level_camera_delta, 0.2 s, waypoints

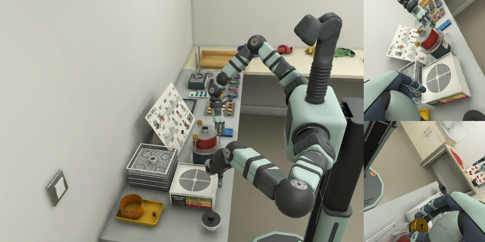R 147 907 1276, 0 100 0, 8 0 -100, 18, tips 12 24 104, 20 53 105, 5 56 105, -9 34 52. L 85 824 851, 0 100 0, 31 0 -95, 41, tips 13 -2 104, 12 -76 106, 5 -37 63, -8 -34 56. Base. Camera 1118, -3 55 84, 100 5 0

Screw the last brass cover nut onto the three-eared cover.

R500501498500558500485t503518494i498488497m500491496r500500499 L500500500500500500499t500500500i500501500m500500501r500500499 B500500500
